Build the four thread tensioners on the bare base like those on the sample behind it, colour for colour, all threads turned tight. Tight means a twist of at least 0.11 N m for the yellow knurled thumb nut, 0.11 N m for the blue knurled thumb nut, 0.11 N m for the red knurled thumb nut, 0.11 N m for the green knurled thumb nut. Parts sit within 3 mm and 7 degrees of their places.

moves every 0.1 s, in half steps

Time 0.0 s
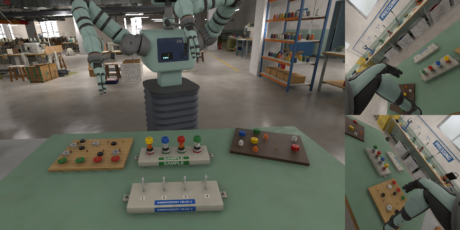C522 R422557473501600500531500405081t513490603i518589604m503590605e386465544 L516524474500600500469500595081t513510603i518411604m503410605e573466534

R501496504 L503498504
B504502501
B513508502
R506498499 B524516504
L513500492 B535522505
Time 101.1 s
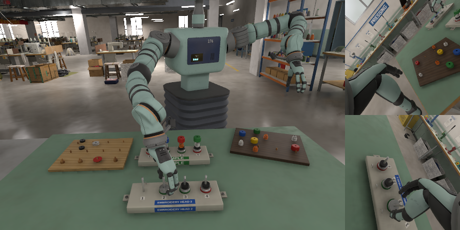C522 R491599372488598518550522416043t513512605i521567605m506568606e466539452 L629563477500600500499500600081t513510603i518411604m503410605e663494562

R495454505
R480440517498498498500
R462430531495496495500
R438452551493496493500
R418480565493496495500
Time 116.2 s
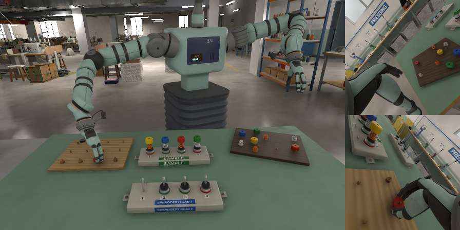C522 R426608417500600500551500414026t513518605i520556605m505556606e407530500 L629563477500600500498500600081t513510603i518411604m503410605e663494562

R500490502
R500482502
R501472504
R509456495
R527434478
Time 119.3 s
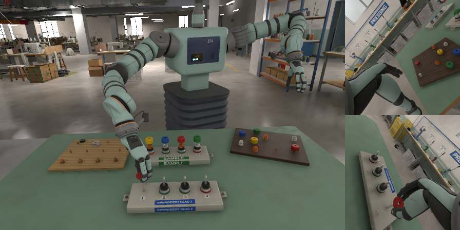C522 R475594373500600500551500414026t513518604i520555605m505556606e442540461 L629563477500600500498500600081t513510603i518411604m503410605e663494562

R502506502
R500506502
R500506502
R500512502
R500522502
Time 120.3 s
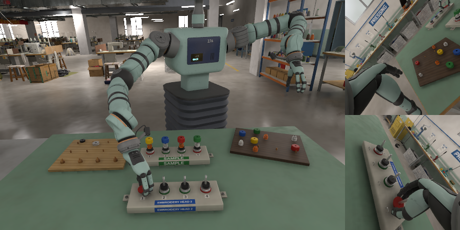C522 R475606372500600500551500414026t513518604i520555605m505556606e447545461 L629563477500600500499500600081t513510603i518411604m503410605e663494562

hold
hold
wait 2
R501494504
hold
hold
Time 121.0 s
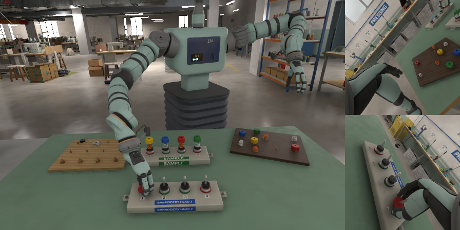C522 R476605373500600500551500414026t513518604i520555605m505556606e446545461 L629563477500600500498500600081t513510603i518411604m503410605e663494562

hold
Rt500505499i499498500m500497499
R500494502t500499500i500499500m500499500
R500490502i500501500m500501500
R500486502t500499500i500502500m500502500
R498478502t500498500i500503500m500503500
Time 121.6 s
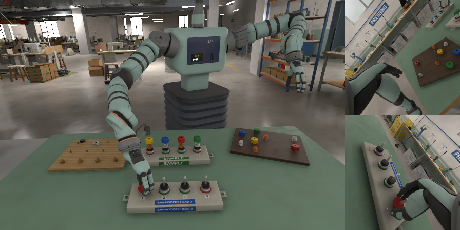C522 R476604372500600500551500414029t513516604i520557605m505558606e446545461 L629563477500600500499500600081t513510603i518411604m503410605e663494562

R498466502t500497500i500503500m500503500
R501456504t500493500i500509500m500510499
R499448506500502500500i500510500m500510499
R484434518500514500500t500497500e455460512
R469430536500524500500i500504500e431448527
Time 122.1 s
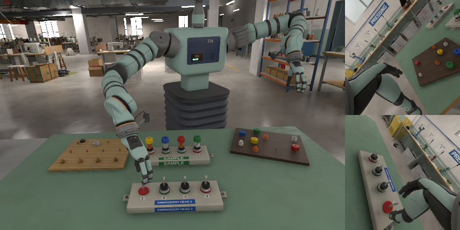C522 R474592374499600500547500412046t513509604i520567605m505568605e439538463 L629563477500600500499500600081t513510603i518411604m503410605e663494562

R452452561500530498500
R440480577500532498500
R434494583502532500500
R432496584502530500500
R432496584500530500500
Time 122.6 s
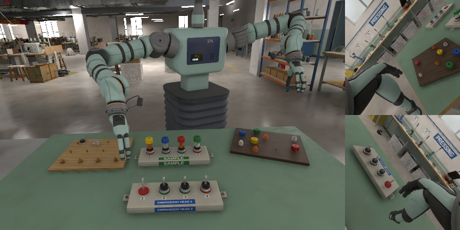C522 R458586393500600499520499402047t513510604i520569605m505569605e418524479 L629563477500600500499500600081t513510603i518411604m503410605e663494562

R434498583502532500500
R434498583502532500500
R432496584500532500500
R433496586500532500500
R435498585502530500500
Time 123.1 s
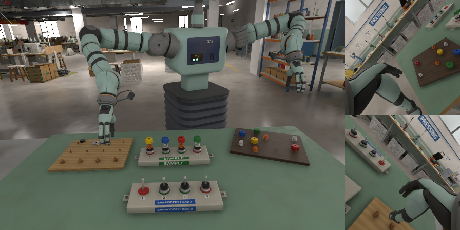C522 R440586416500600499490499401047t513510604i520569605m505569605e411501493 L629563477500600500499500600081t513510603i518411604m503410605e663494562

R434502583502530500500
R434510581502532500500
R436522581502532500500
R438534579500532500500
R441546572500532500500
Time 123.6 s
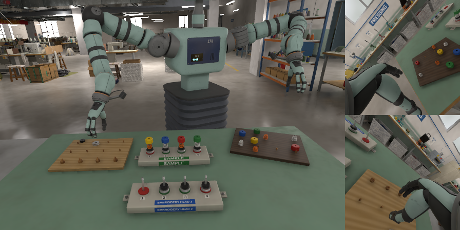C522 R423591438500600500461500408047t513510604i520569605m505569605e415485496 L629563477500600500498500600081t513510603i518411604m503410605e663494562

R446554564500530500500
R460550552500524500500
R474536536500518500500
R486518518
hold
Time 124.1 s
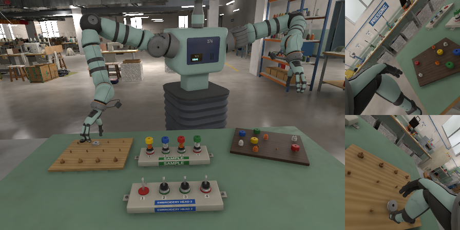C522 R413603449501600500444500417047t513510604i520569605m505569605e412492497 L629563477500600500498500600081t513510603i518411604m503410605e663494562

hold
R501496504
hold
R500498502t500504500i500497500m500497500
R500508502t500506500i500495500m500495500
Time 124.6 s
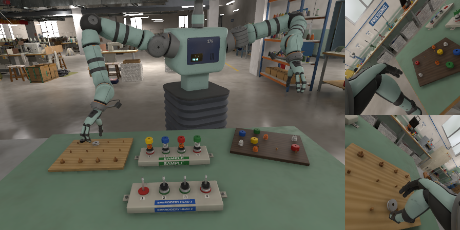C522 R413603449500600500444500417046t513510604i520568605m505569605e412492497 L629563477500600500499500600081t513510603i518411604m503410605e663494562

R500518502i500495500
R500522502t500505500i500495500m500495500
R500518502t500504500i500495500m500495500
R500510502t500504500i500495500m500495500
R498504502t500504500i500495500m500495500
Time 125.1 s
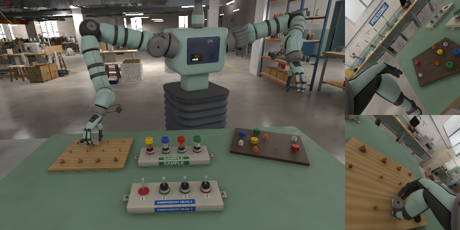C522 R413608449500600500444500417030t513518605i520560605m505561605e410498496 L629563477500600500499500600081t513510603i518411604m503410605e663494562

Rt500504500i500495500m500495500
Rt500504500i500495500m500495500
Rt500502500i500495500m500495500
Rt500499500i499500500m500495500
Rt500505499i499498499m500499499
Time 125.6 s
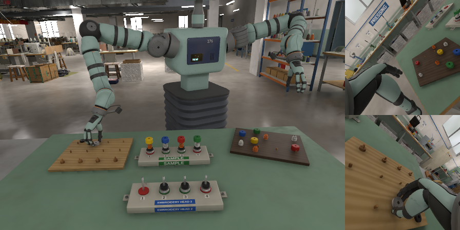C522 R413609449500600500444500417023t513519605i520555606m505554606e410498496 L629563477500600500498500600081t513510603i518411604m503410605e663494562

Rt501511498i499497499m500499499
Ri500496499
Rm500497499
Rt500509498i499494499m500496499
R500492502
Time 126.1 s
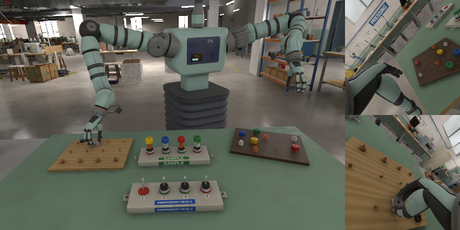C522 R413609449500600500444500417022t513521605i520556605m505555605e410498496 L629563477500600500498500600081t513510603i518411604m503410605e663494562

R500484502t500510497
R500476502m500495498
R504464499
R516444486500488500500t501510498
R530428468500476500500i499494498
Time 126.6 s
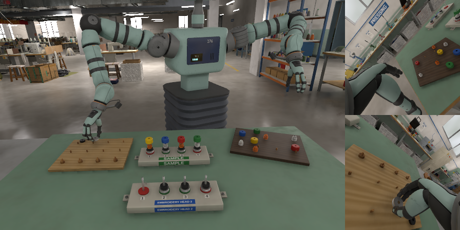C522 R413603448500600500445500416021t512522604i520556606m505555605e413490497 L629563477500600500498500600081t513510603i518411604m503410605e663494562

R542426452500470500500
R549434441500468500500t501512497i499494498
R556454434500468500500
R561472427500470500500t502513497i499493498m500495498
R562486423500470500500
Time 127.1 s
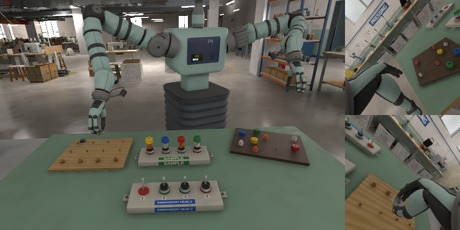C522 R428586430500600500474500403021t512521604i520555605m505555605e416485495 L629563477500600500498500600081t513510603i518411604m503410605e663494562

R562494423500468500500
R560496423498468500500
R562498423498470498500
R564498423500468500500
R566498423500468500500
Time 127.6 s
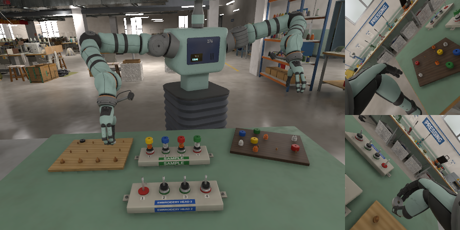C522 R445586409500600501503501400021t513522604i520555605m505555605e410513491 L629563477500600500499500600081t513510603i518411604m503410605e663494562

R568500422500468500500
R566500423498468500500
R566498423498468500500
R566500423498468500500
R567508425498468500500
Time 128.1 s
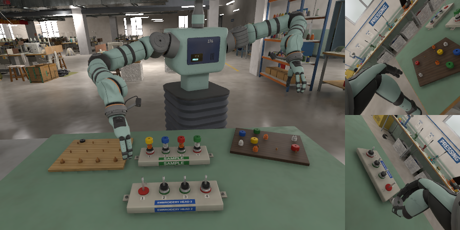C522 R462586388500600501530500405021t513522604i520555605m505555605e423532474 L629563477500600500498500600081t513510603i518411604m503410605e663494562

R563516429500470502500
R551518445500476502500
R535518463498484502500
R518510484498492500500
R506500497498496500500
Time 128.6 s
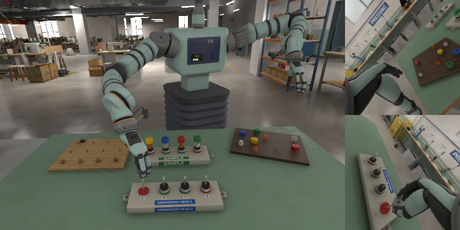C522 R475590373500600501550501414021t513522604i520555605m505555605e441539462 L629563477500600500499500600081t513510603i518411604m503410605e663494562

hold
hold
hold
hold
R502498502
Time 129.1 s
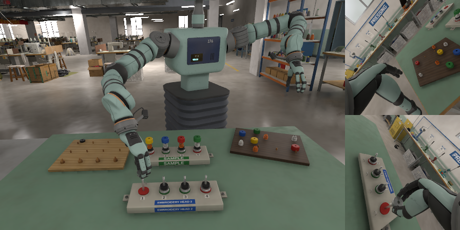C522 R475591373500600500551500414021t513522604i520555605m505555605e441540461 L629563477500600500498500600081t513510603i518411604m503410605e663494562

hold
Rt500512497
hold
hold
R498502502
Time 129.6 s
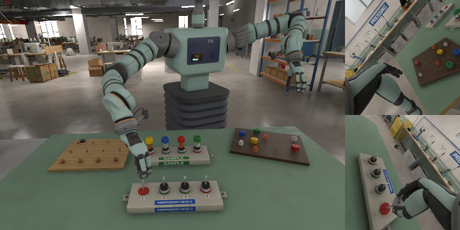C522 R475591373500600500551500414021t512522604i520555605m505555605e441540461 L629563477500600500499500600081t513510603i518411604m503410605e663494562

R498504500
hold
R498498502
hold
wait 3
R502498502
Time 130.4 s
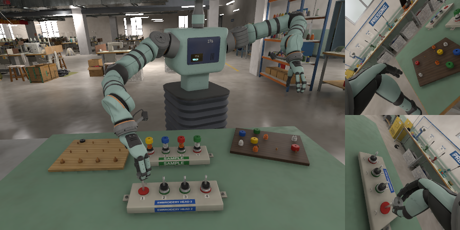C522 R475592372500600500551500414021t512522604i520555605m505555605e442540461 L629563477500600500498500600081t513510603i518411604m503410605e663494562

R503500504
R501502504
R498504502
R500506502
R500506502
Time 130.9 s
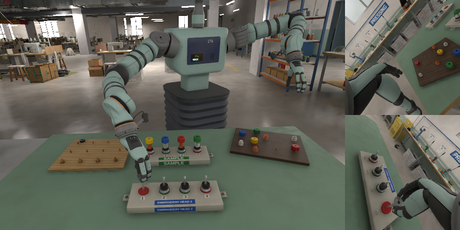C522 R475594372500600500551500414021t512522604i520555605m505555605e442541461 L629563477500600500499500600081t513510603i518411604m503410605e663494562

R500514502
R500522502
R500530502
R500534502
R500530502
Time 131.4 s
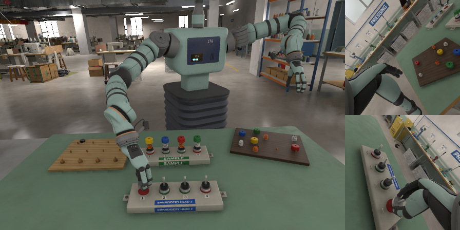C522 R475601372500600500551500414021t512521604i520555605m505555605e445544461 L629563477500600500498500600081t513510603i518411604m503410605e663494562

R500522502
R500510502
hold
R501498504
hold
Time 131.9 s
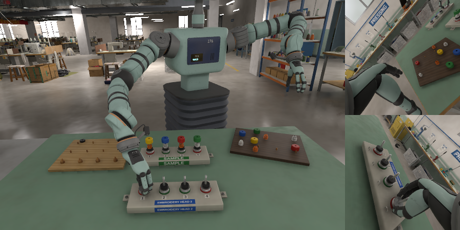C522 R475605372500600500551500414021t512521604i520555605m505555605e446546461 L629563477500600500498500600081t513510603i518411604m503410605e663494562

hold
Rt501510498i500495499m500496499
R500496502t500503500i500498500m500499500
R500492502t500499500i500501500m500501500
R500488502t500499500i499501500m500501500
R498478502t500499500i499502500m500502500
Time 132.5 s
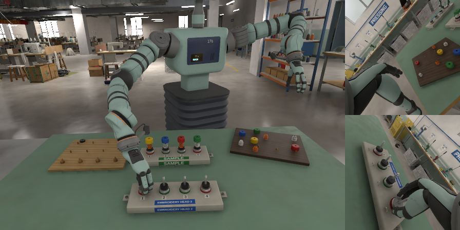C522 R475604372500600500551500414024t512519605i520556605m505556605e446546461 L629563477500600500499500600081t513510603i518411604m503410605e663494562

R498468502t500498500i500503500m500503500
R500458502t500495500i500506500m500506500
R499450504t501491500i500510500m500510500
R484436518t501493500
R467430537500498500500
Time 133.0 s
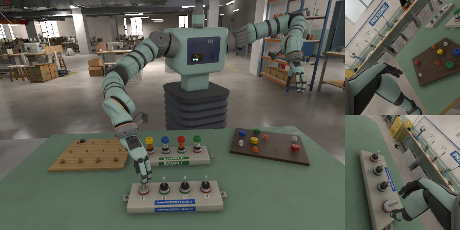C522 R475594373500600500551500414039t512513605i520564606m505564605e440540463 L629563477500600500498500600081t513510603i518411604m503410605e663494562

R445452560500496500500
R429480576500494500500e417468559
R424494583502494498500
R424498583502496498500
R424498583502496500500
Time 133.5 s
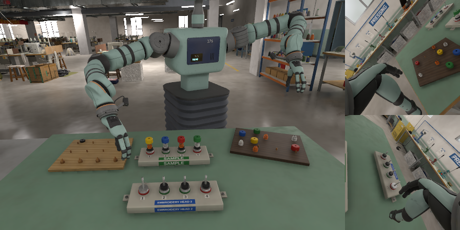C522 R456586393500600499555499416044t513511605i520567606m505567605e418531480 L629563477500600500499500600081t513510603i518411604m503410605e663494562

R424498583502494500500
R424498583
R424498583502496500500
R424496583502494500500
R424498583500494500500
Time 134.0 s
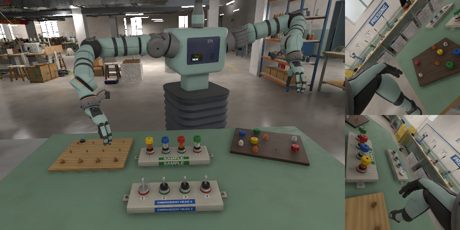C522 R435586415500600500558500419044t513511605i520567606m505567605e406515499 L629563477500600500499500600081t513510603i518411604m503410605e663494562

R426498582500496500500
R424498583502496500500
R422500583500496500500
R420506583500496502500
R422520581500496502500e494550579
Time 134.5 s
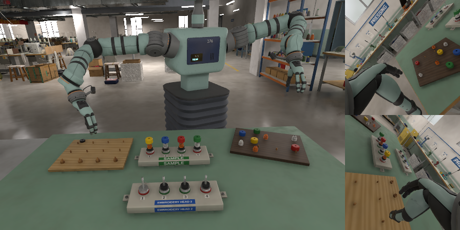C522 R417586434500600499562499421044t513511605i520567606m505567605e401518522 L629563477500600500498500600081t513510603i518411604m503410605e663494562

R427534576502496500500e501556566
R433548571502496500500
R440556564500496502500
R454552550
R469538536502498500500
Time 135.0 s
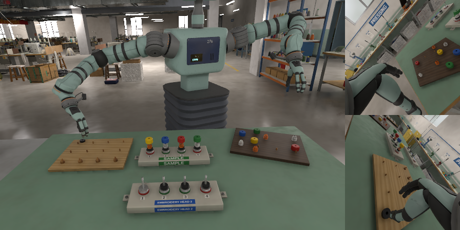C522 R399599453500600500565500424044t513511605i520567606m505567605e402532535 L629563477500600500499500600081t513510603i518411604m503410605e663494562

R484518518
R497504506
hold
hold
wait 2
R500496500
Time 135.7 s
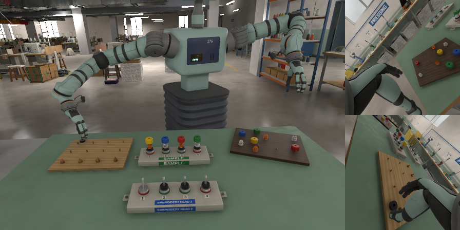C522 R396603457500600500565500424044t513511605i520567606m505567605e402534536 L629563477500600500499500600081t513510603i518411604m503410605e663494562

R500494500
hold
hold
hold
R500508500t500507500i500495500m500495500
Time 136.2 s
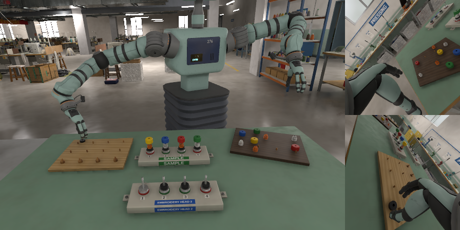C522 R396603456500600500565500424044t513511605i520567606m505567605e402534536 L629563477500600500499500600081t513510603i518411604m503410605e663494562

R500520498
R500522498t500506500i500495500m500495500
R502520500t500505500i500494500m500495500
R500512502t500505500i500494500m500495500
R500504502t500505500i500494500m500495500
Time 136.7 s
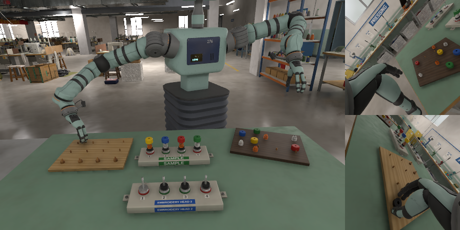C522 R395608456500600501565500424027t513519605i520559606m505559605e403538534 L629563477500600500499500600081t513510603i518411604m503410605e663494562

Rt500505500i500494500m500495500
Rt500505500i500494500m500495500
Rt500506500i500494500m500495500
Rt500501499i500499499m500495500
Rt500505499i500497499m500499500
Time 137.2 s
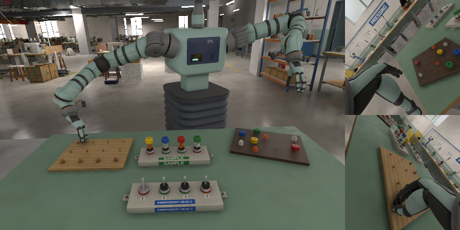C522 R396609456500600500565500424018t513523605i520553606m505553606e404539534 L629563477500600500498500600081t513510603i518411604m503410605e663494562

Rt501510497i499495498m500498498
Rt501514496i499493498m500497498
Rt501511497i499495499
Ri499494498
R502492502
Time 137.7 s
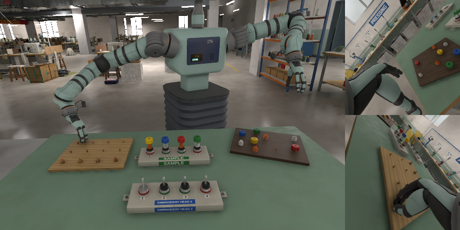C522 R396609456500600501565500424016t513525605i520552605m505554605e404539534 L629563477500600500499500600081t513510603i518411604m503410605e663494562

R502486502t501510497m500496498
R500476500t501511497
R502464498
R518444485498502500500
R536424467498504500500m500495498e487444490
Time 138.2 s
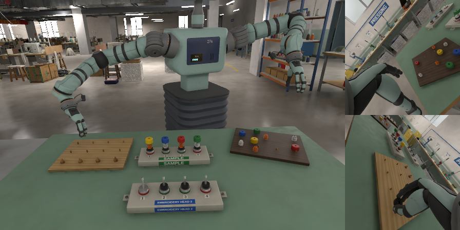C522 R397601454500600500565500424016t513525604i520552605m505553605e402533535 L629563477500600500498500600081t513510603i518411604m503410605e663494562

R548424453500504500500t502512496i499493498
R559434442500504500500t502514496e493462463
R566454433500504500500e498484456
R569474428500504500500i498492498e503492443
R571486424500504500500e505488431 Le502502500
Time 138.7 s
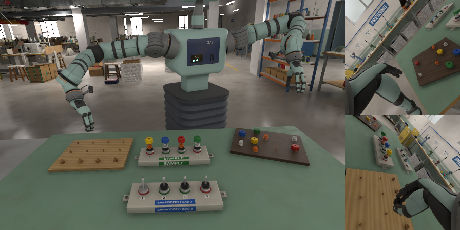C522 R415586435500600501561501421015t513525604i520552606m505553605e401524524 L629563477500600500499500600081t513510603i518411604m503410605e663495562

R575492424498504500500e510482424
R575496426498504498500e514480420 Le500502498
R575498426498504498500e519486417 Le500500500
R575496424498504500500e525498418 Le500498502
R573496426498504500500e529518426
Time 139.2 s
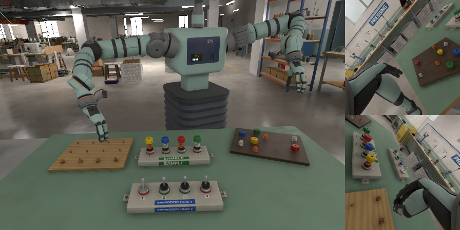C522 R436586414500600500558501419015t513525604i520552606m505553605e405520501 L629563477500600500498500600081t513510603i518411604m503410605e663495562

R571496426498506500500
R573496424
R575496424498504498500
R577498423498504498500
R579498425500504500500
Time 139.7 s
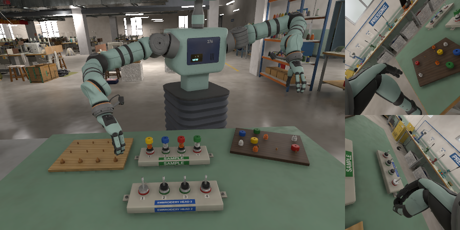C522 R453586394500600500555500416015t513525604i520552606m505553605e417531482 L629563477500600500499500600081t513510603i518411604m503410605e663495562

R579498425500504500500
R575506426498504500500
R571516428498504502500
R559520444
R544518464498502500500
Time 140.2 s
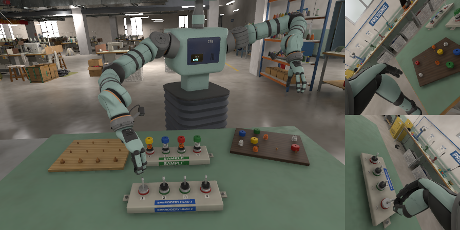C522 R473589374500600501551501414015t513525604i520552606m505553605e438540463 L629563477500600500499500600081t513510603i518411604m503410605e663495562

R522510483
hold
R501500504
hold
hold
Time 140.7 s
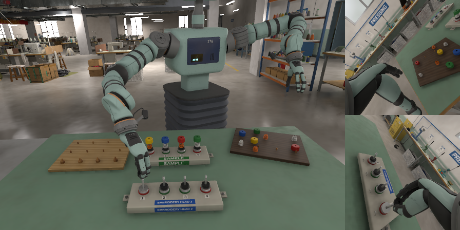C522 R475591372500600500551500414015t513525604i520552606m505553605e442541461 L629563477500600500498500600081t513510603i518411604m503410605e663495562

hold
hold
R501498504
hold
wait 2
R501502504
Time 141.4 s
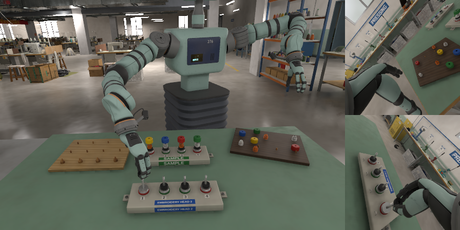C522 R475591372500600500551500414015t513525604i520552606m505553605e442541462 L629563477500600500499500600081t513510603i518411604m503410605e663495562

R501508506
R499508504
R498506502
R500504502
R500506502
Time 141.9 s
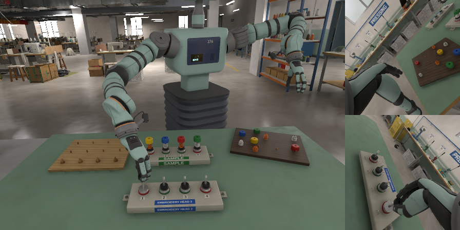C522 R475594373500600500551500414015t513525604i520552606m505553605e442542462 L629563477500600500499500600081t513510603i518411604m503410605e663495562

R500512502
R501518504
R501522504
R500526502
R500524502
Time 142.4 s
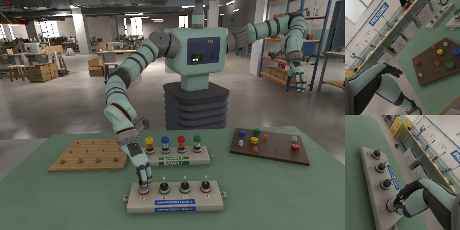C522 R475600373500600500551500414015t513525604i520552606m505553605e444545462 L629563477500600500499500600081t513510603i518411604m503410605e663495562

R500516502t502513497i499491497
R498506502
hold
R501498504
hold
